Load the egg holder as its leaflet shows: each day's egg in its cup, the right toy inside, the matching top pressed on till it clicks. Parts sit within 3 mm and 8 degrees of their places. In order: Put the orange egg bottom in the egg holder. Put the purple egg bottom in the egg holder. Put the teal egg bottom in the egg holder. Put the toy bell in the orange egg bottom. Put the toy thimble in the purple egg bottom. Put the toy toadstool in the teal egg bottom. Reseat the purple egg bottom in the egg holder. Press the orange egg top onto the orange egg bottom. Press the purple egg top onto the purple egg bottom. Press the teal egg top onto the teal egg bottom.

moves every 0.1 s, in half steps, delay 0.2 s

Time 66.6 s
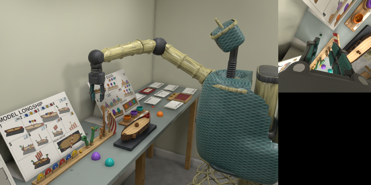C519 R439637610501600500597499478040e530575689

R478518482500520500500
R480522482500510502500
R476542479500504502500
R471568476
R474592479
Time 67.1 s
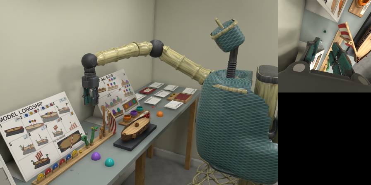C519 R432643605500600500591500459040e525578681

R483600485
R493588494
R499570498
R500550498
R500530500
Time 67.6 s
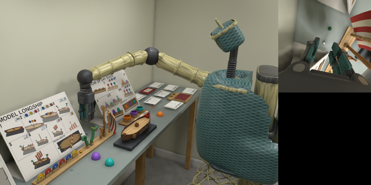C519 R428666601501600500591499458040e518590678

R501518502
R500510500
R500504500
hold
hold
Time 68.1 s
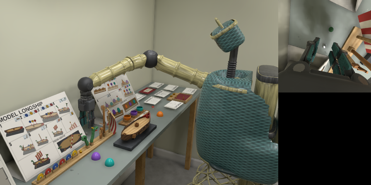C519 R428673601500600500591500459040e518593678

hold
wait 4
R502516499
R502532499502502500484
R502540500
R502536499500500500500
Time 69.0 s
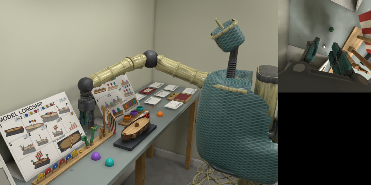C519 R428675601500600500591500458040e517594678

R502526499
R500516500
hold
hold
R500500500500500500486
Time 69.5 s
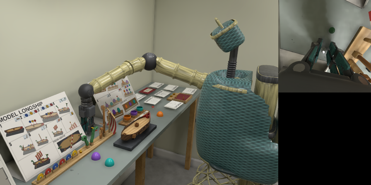C519 R428683601500600500591500458024e516597678

hold
hold
hold
hold
hold
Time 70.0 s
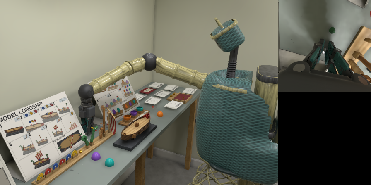C519 R428683601500600500591500458014e516597678

R502480500
R502456500
R502426500
R502410500
R507396506
R515398512
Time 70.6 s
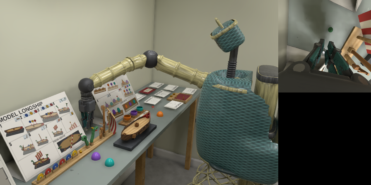C519 R428668601500600500591500458014e519590679

R523406522
R528426528
R525450525500496500500
R522470520500490498500
R525478523500480498500
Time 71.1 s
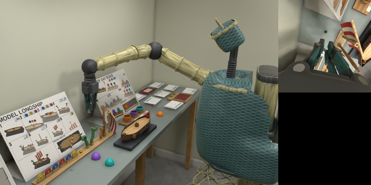C519 R434646607499600500591501459014e526579685

R531474531500472500500
R541476540500468500500
R548480547500466498500
R551490552500464498500
R556496556500462498500
